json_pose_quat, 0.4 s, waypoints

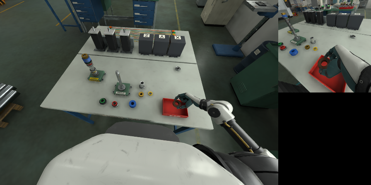R 336 -221 129, -13 63 -77, 98 21 0, 28, tips 13 18 124, 14 76 125, 6 45 63, -10 43 56, -22 42 51. Base. Camera 58 -2 698, 50 6 -86, 11 -99 -1
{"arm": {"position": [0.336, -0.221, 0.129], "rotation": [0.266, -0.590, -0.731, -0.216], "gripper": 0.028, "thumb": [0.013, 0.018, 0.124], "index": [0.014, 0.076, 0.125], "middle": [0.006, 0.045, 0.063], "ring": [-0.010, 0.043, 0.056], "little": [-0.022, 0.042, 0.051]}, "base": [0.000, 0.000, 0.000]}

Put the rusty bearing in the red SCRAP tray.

{"arm": {"position": [0.335, -0.221, 0.129], "rotation": [0.265, -0.590, -0.732, -0.216], "gripper": 0.013, "thumb": [0.018, 0.060, 0.109], "index": [0.022, 0.034, 0.109], "little": [-0.022, 0.042, 0.050]}, "base": [0.009, -0.031, -0.018]}
